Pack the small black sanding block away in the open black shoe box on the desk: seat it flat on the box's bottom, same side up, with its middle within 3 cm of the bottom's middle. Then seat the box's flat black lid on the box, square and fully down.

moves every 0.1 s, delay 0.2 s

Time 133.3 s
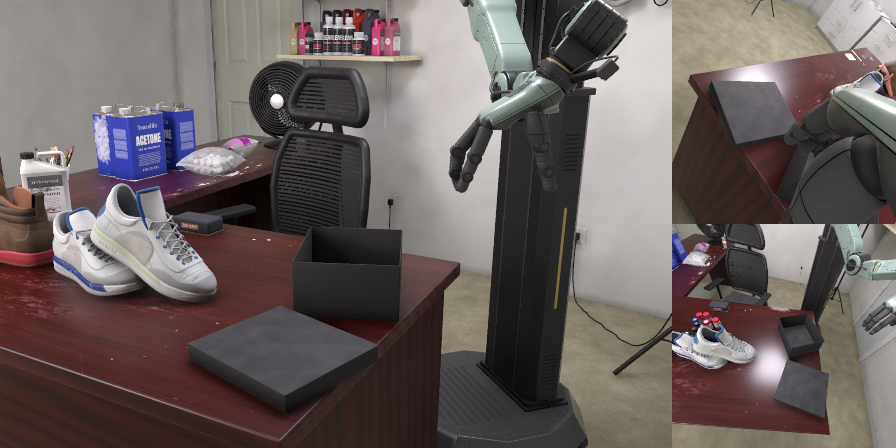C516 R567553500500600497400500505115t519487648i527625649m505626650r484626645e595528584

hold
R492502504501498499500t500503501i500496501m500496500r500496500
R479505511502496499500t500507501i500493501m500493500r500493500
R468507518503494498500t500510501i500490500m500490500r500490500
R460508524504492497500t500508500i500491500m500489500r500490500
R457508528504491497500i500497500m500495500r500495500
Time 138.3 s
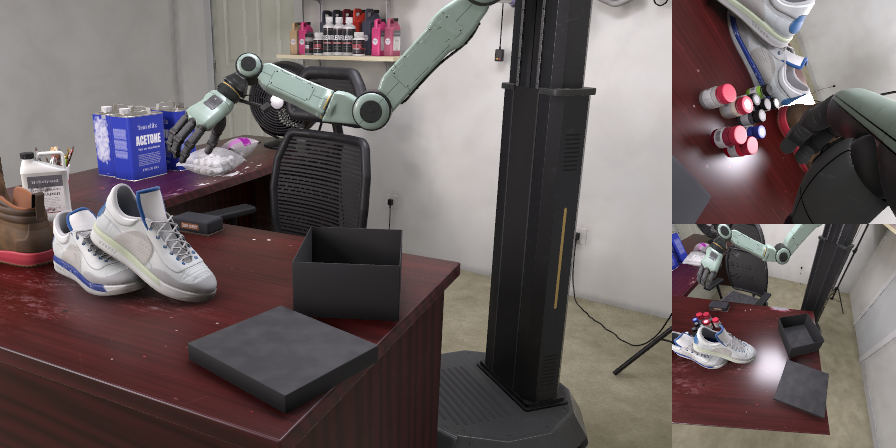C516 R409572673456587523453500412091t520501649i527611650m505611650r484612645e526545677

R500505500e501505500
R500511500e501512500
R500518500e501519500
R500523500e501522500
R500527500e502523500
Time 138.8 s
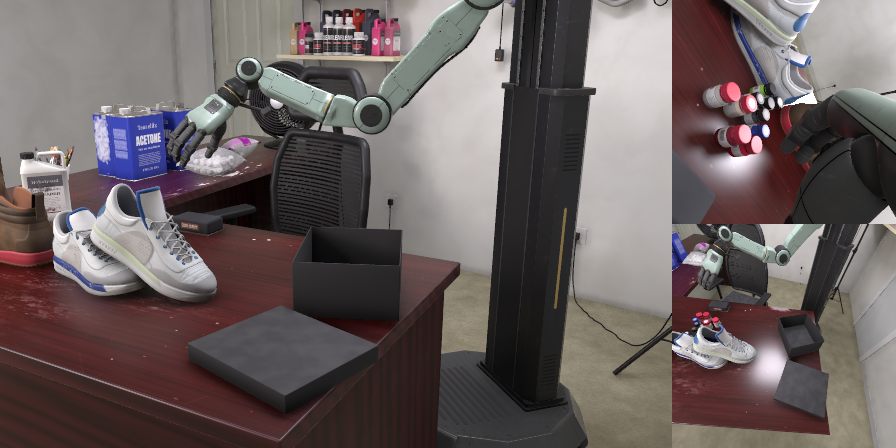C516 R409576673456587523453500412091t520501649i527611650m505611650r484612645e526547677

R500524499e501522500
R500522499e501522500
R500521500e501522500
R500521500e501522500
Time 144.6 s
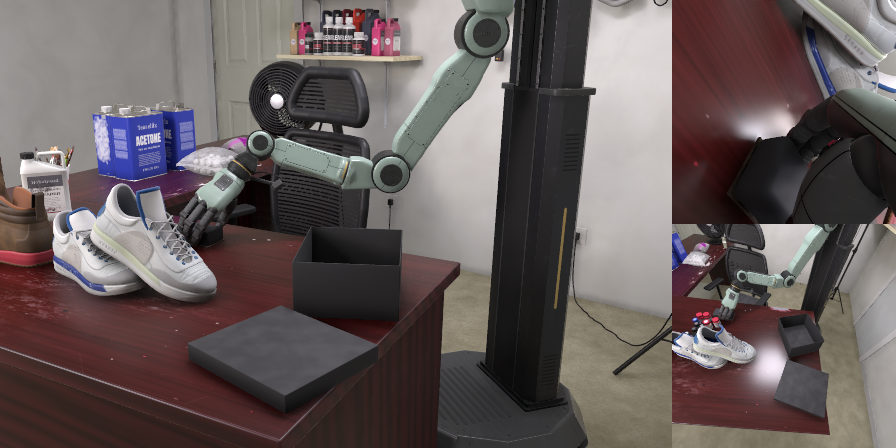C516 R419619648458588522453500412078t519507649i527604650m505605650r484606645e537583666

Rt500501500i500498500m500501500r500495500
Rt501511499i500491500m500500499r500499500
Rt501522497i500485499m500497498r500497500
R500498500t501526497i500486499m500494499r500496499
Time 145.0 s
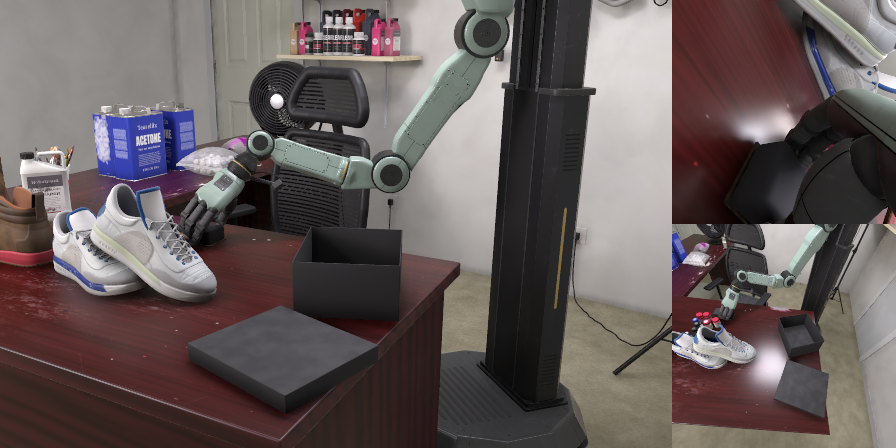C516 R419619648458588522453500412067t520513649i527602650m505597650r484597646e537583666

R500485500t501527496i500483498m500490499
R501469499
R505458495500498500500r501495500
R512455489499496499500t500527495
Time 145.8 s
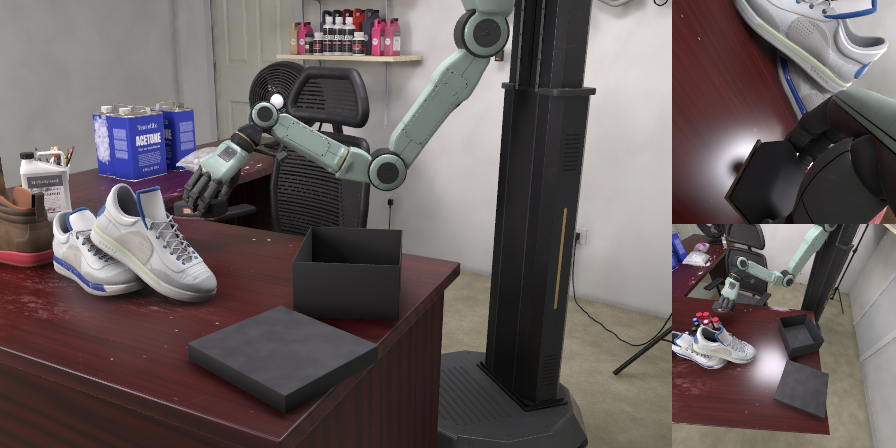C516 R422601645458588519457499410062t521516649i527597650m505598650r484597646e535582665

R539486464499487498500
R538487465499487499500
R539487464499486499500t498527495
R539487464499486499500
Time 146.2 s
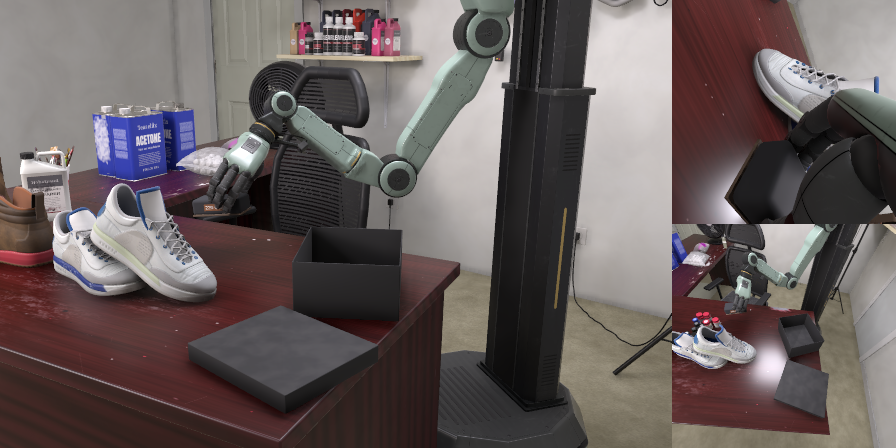C516 R441593627456589509477499403062t521516649i527597650m505598650r484597646e541586661

R539489464499486499500
R539490464499485499500
R540490464499485499500
R540490463499485500500
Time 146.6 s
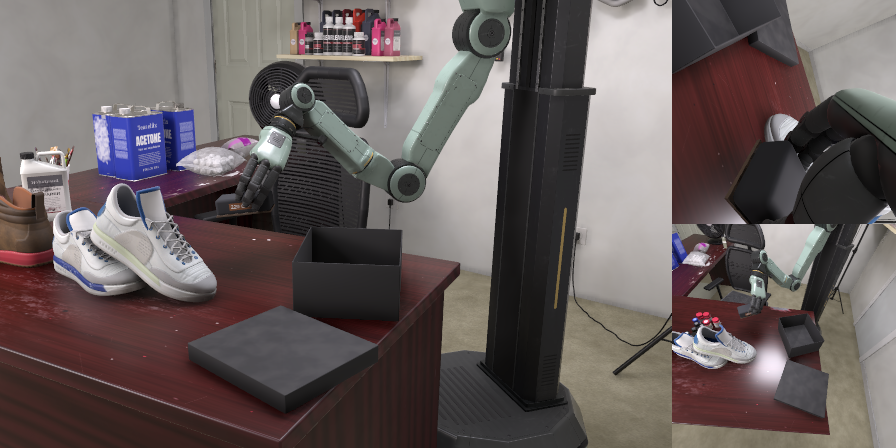C516 R456588613456590500495498400062t521516649i527597650m505598650r484597646e545588657

R540491463499485500500
R540493464500485500500
R540495464500485500500
R540495463499485501500
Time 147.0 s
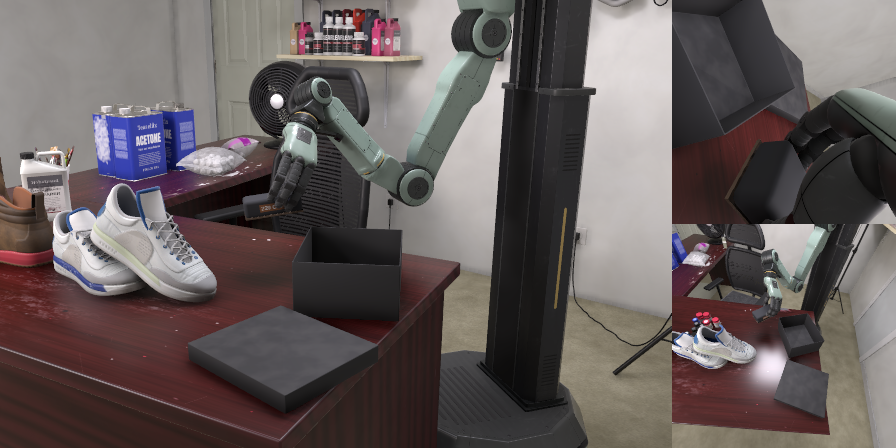C516 R473584597457590490518497402062t521516649i527597650m505598650r484597646e549589651

R540497463500485501500
R540499464500485501500
R539502465500486501500
R537504467500487501500
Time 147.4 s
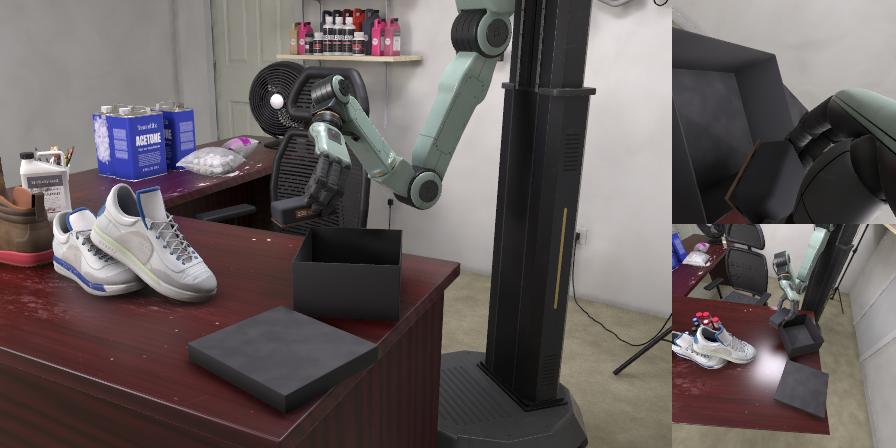C516 R491582580459589481539498408062t521516649i527597650m505598650r484597646e553589645

R531505473500489501500
R524505480500492500500
R513502489499495500500
R504500496499498500500
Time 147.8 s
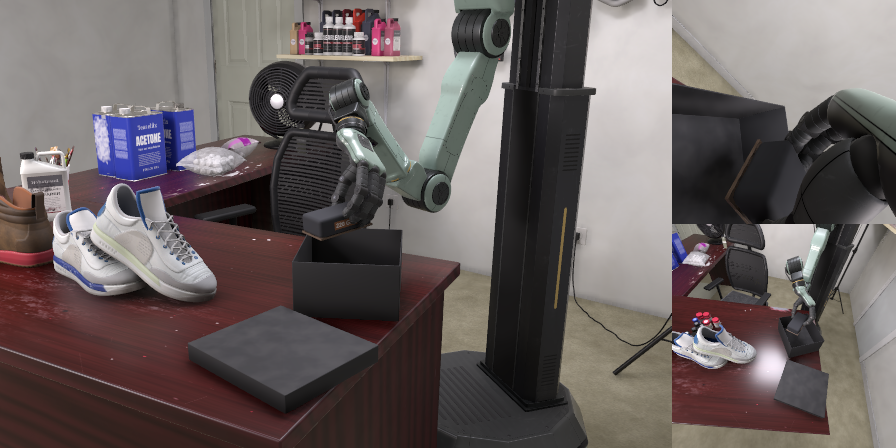C516 R509584564462588473558501419062t520516649i527597650m505598650r484597646e558590640

R500499500
hold
hold
hold
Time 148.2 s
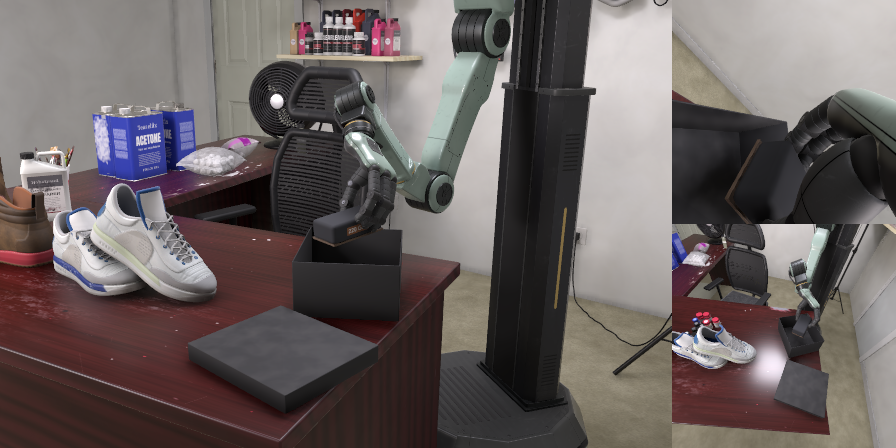C516 R512584561463588471562500421062t520516649i527597650m505598650r484597646e559590639

R500512501
R499525502
R499531503
R500533502
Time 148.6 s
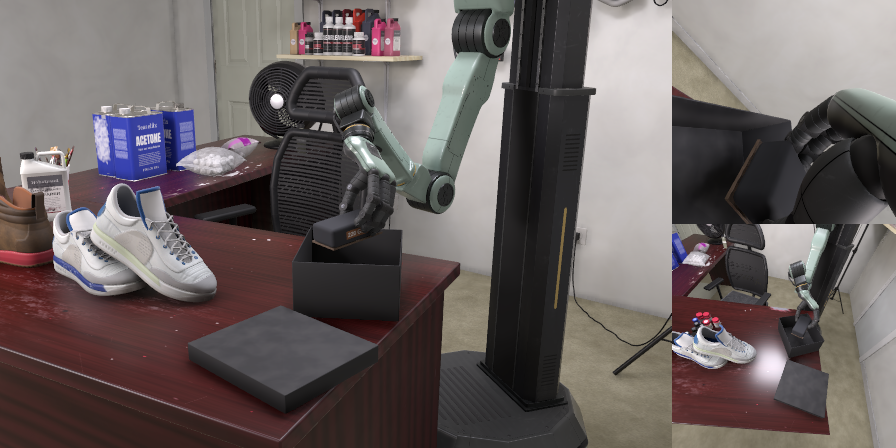C516 R512588561463588471562500421062t520516649i527597650m505598650r484597646e560591640

R501534501
R501533500
R500530500
R500526501t498527495m501491498
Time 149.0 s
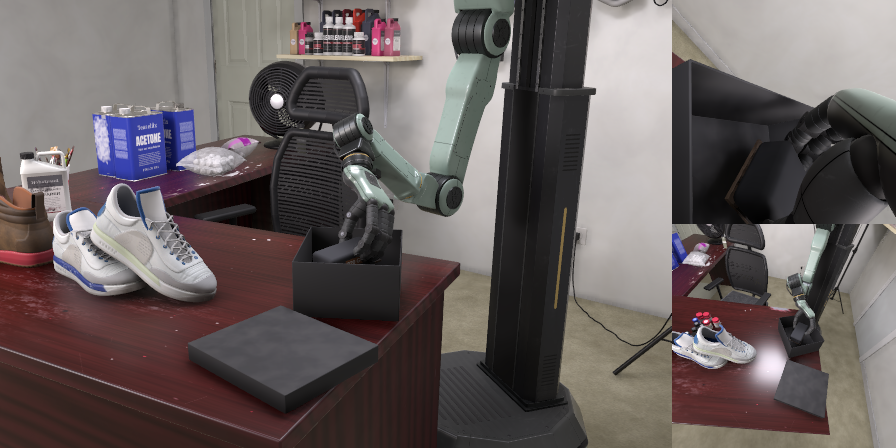C516 R512603561463588471562500421062t520516649i527597650m505598650r484597646e566594646

R501519501
R501515500
R500512500
R500510500
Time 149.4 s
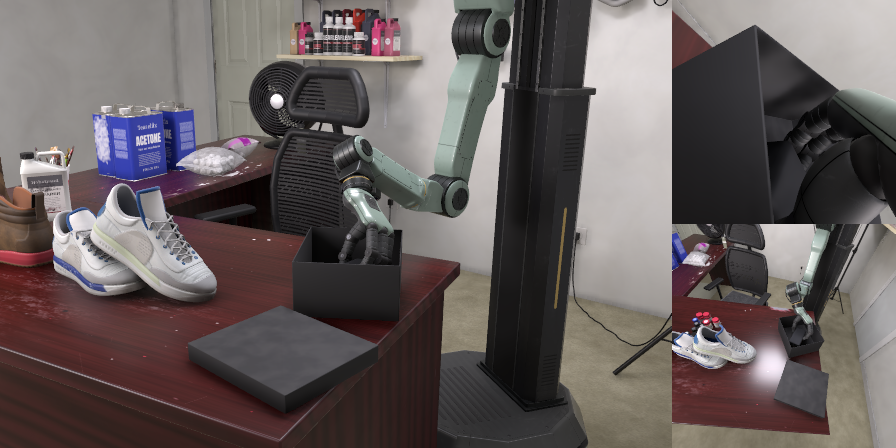C516 R512614561463588471562500421062t520516649i527597650m506598650r484597646e571596649

R501505500
R501502501
hold
hold
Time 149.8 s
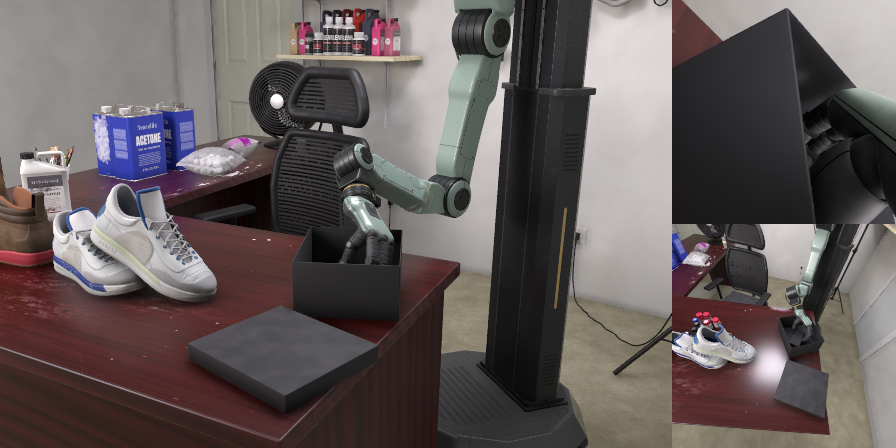C516 R512618561463588471562500421062t520516649i527596650m506597650r484597645e572596650

R500501500t499521497i499488499m500494499r500497500
Rt499507500i500496500m500498500r500499500
Rt500499500i500501500m500501500r500501500
hold
Ri500501500m500501500r500501500
Rt500500499i500501500m500501500r500501500
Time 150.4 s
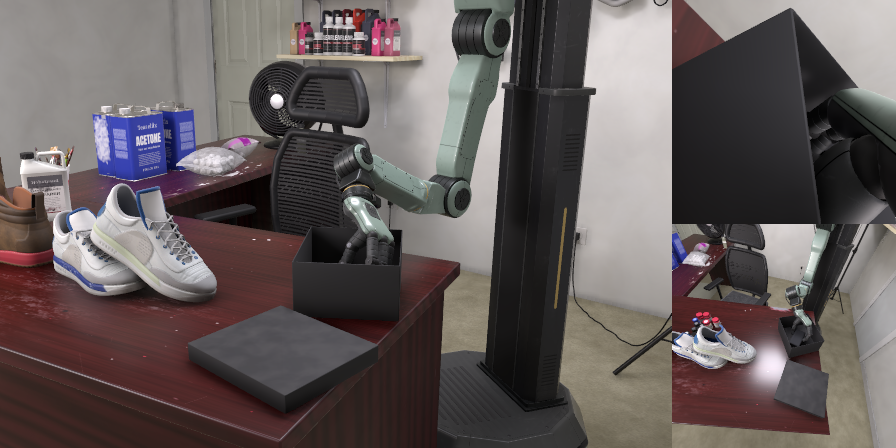C516 R512618561463588471562500421064t520514649i527597650m505598650r484598645e572596651

Rt500498500i500503500m500503500r500503500
Rt500493500i500507500m500507500r500507500
Rt500490500i500509500m500509500r500509500
Rt500491500i500508500m500508500r500508500
Rt500495500r500505500
hold
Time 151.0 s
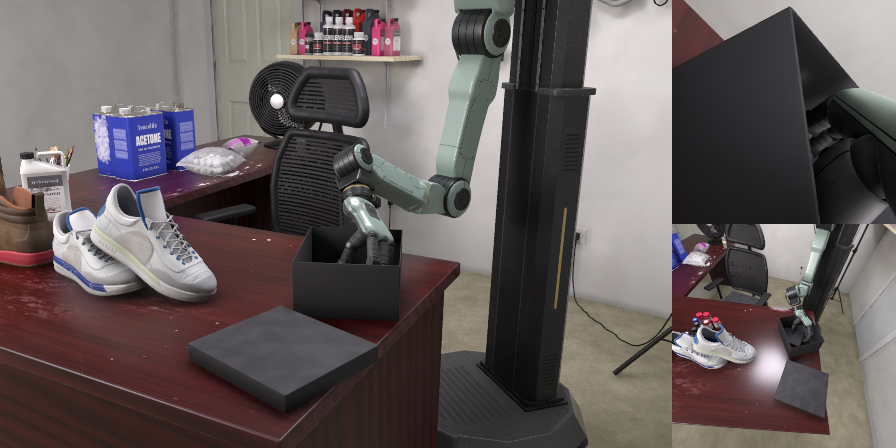C516 R512618561463588471562500421079t520507649i527605650m505605650r484605646e572596650

R500497500
R500485500
R500472500t500501500
R500460500
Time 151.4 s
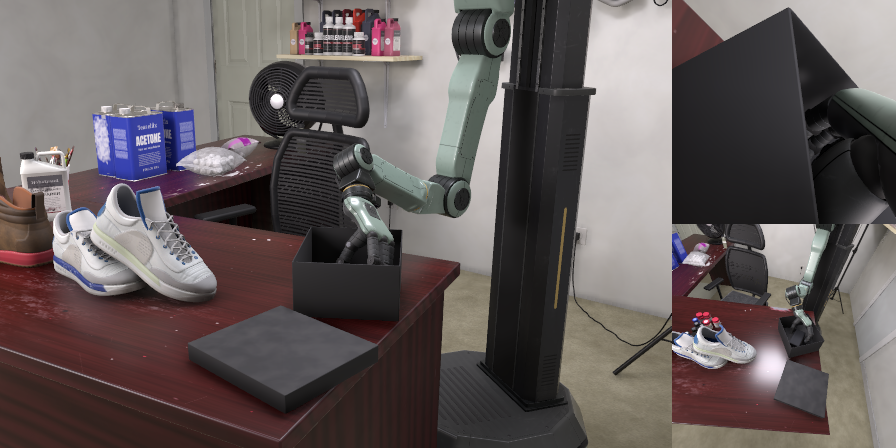C516 R512618561463588471562500421088t520502648i527609650m505610650r484610646e572596650

R499453499
R496451497500502499500
R490452493500504497500
R478464485500508495500
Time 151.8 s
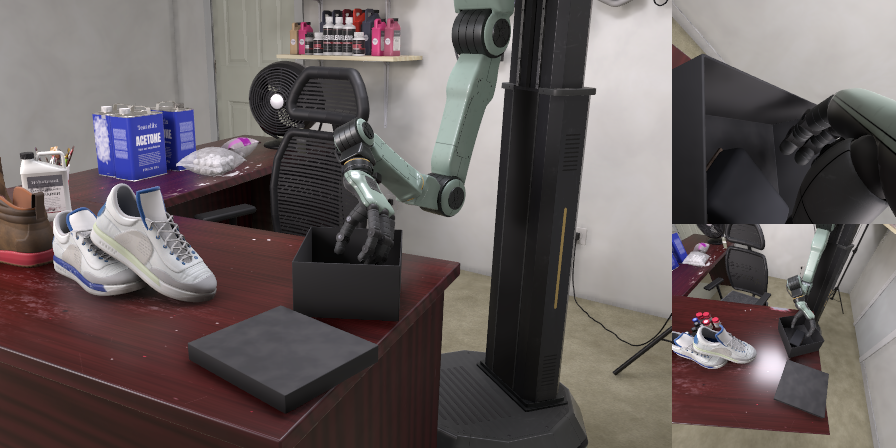C516 R512601561463588471562500421087t520503648i527609650m505610650r484610646e567594646

R466479477500513492500
R462489474500515491500
R463493475500516491500
R465496476499516492500
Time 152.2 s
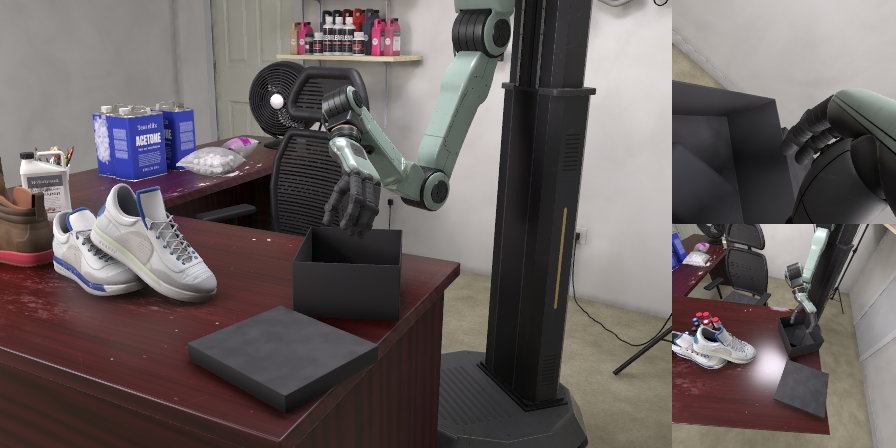C516 R503586555466591475551496414087t520503648i527609650m505610650r484610646e554587635

R466499478498516492500
R466503480498516492500
R467506481498516492500
R469508482497516492500
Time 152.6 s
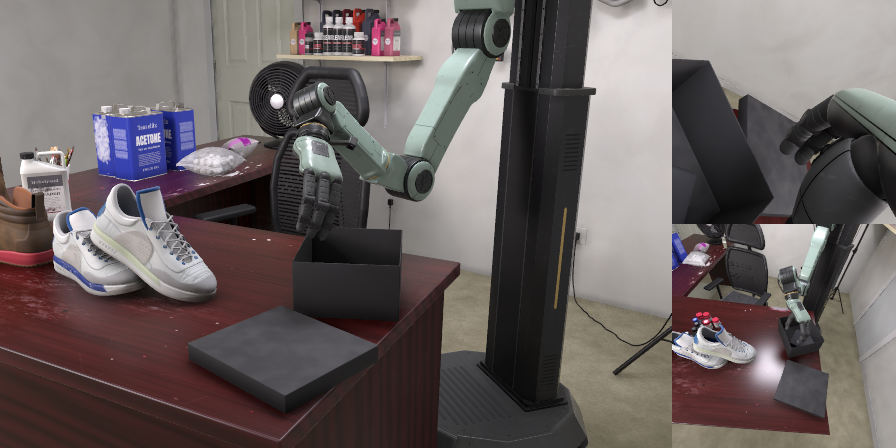C516 R488584545475595482528490405087t520503648i527609650m505610650r484610646e544579628

R471510484497515492500
R472512485497515492500
R474513485497516492500
R477514486497516492500
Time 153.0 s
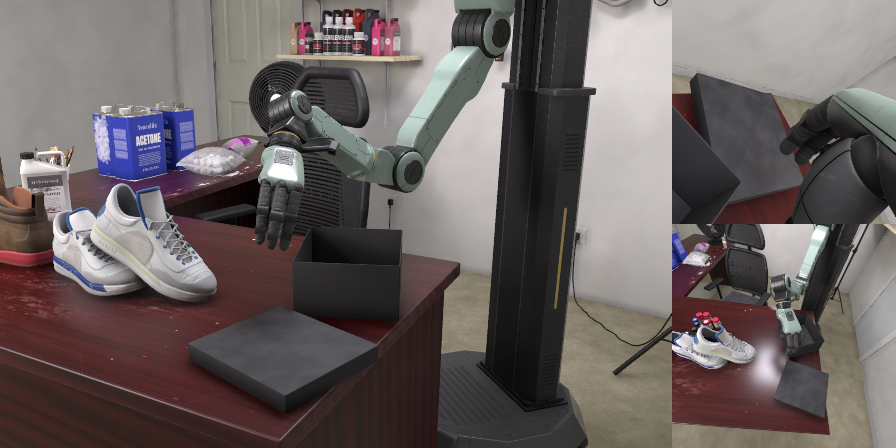C516 R474587537485598485503485401087t520503648i527609650m505610650r484610646e537572623

R478515487497515492500
R480516487497515491500
R482516487497515491500
R485517487497515491500
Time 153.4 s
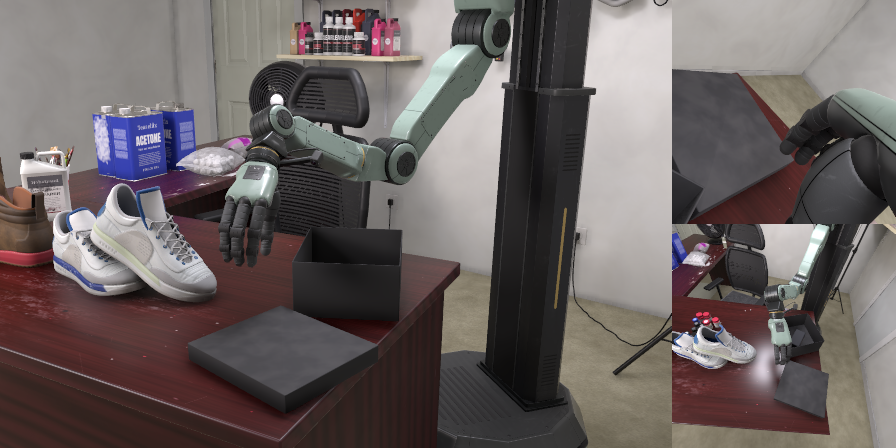C516 R464593530495599484478484404087t520503648i527609650m505610650r484610646e533567620

R486517488497515491500
R488516487498515491500
R489517487498515491500
R490516487497515492500
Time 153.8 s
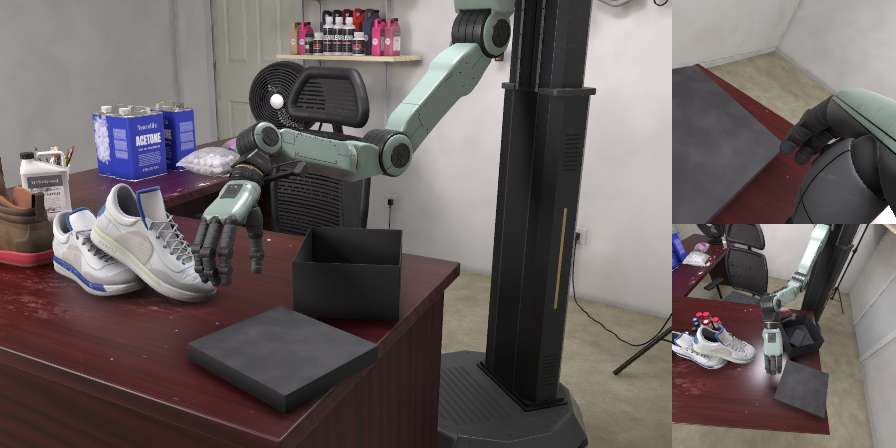C516 R457600524506598480454486412087t520503648i527609650m505610650r484610646e529562617

R491515489497514492500
R493513490498512493500
R495510492499509495500
R498507496499505498500
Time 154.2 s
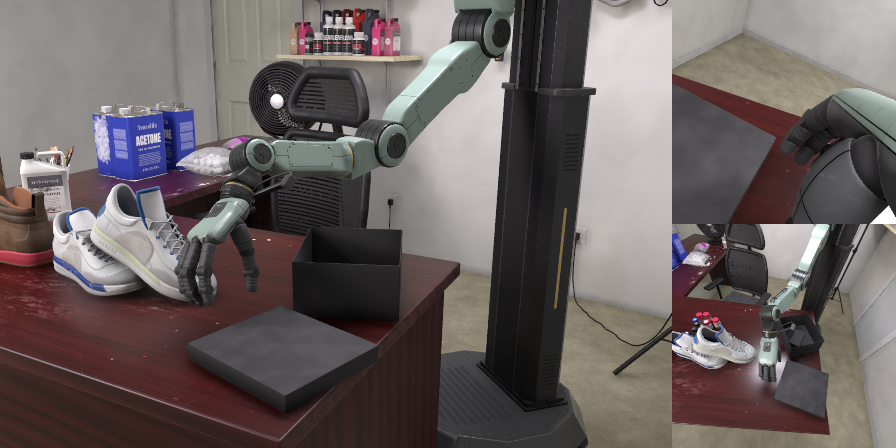C516 R453606518516595475434491425087t520503648i527609650m505610650r484610646e527555613

hold
R501501500
hold
R500502500t500499500i500501500m500501500r500501500
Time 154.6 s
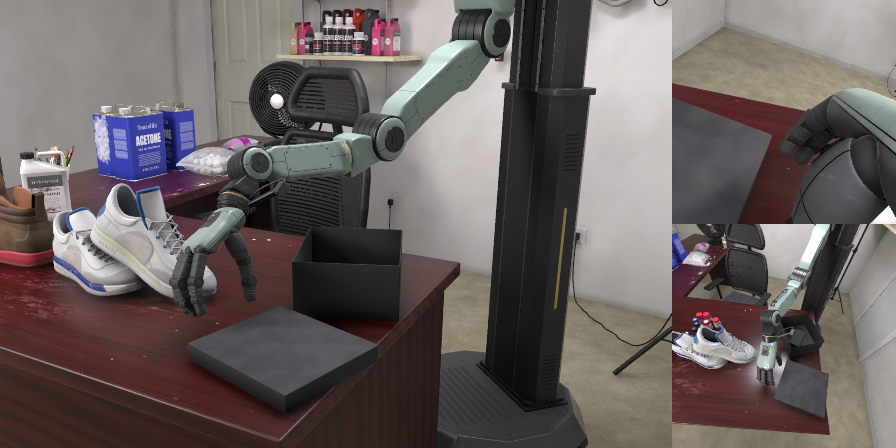C516 R452609516518594472428494431087t520503648i527609650m505610650r484610646e526552611

R500512501t500495500i500505500m500505500r500505500
R500520501t500492500i500508500m500508500r500508500
R502522498t500489500m500510500r500510500
R503518496t500489500i500509500m500511500r500509500
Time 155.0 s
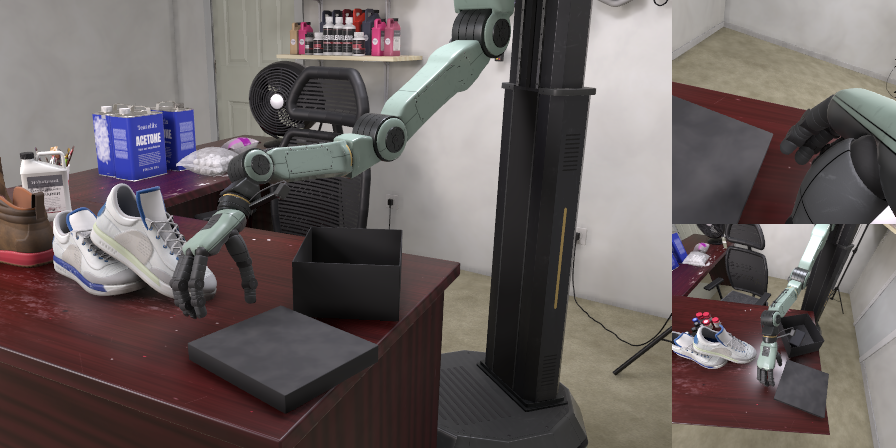C516 R452611516518594472428493431090t520502648i527611650m505611650r484611646e526552611

R503511498t500492499i500507500m500508500r500508500
Ri500506499
hold
hold
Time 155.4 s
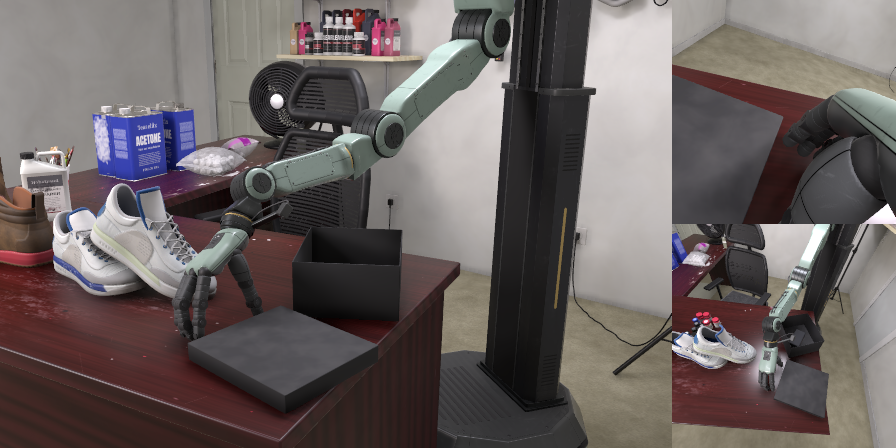C516 R453619515518594472428494431114t519489648i527621650m505623650r484622646e525550610

R504500495
R510500490
R515500486
R519500483
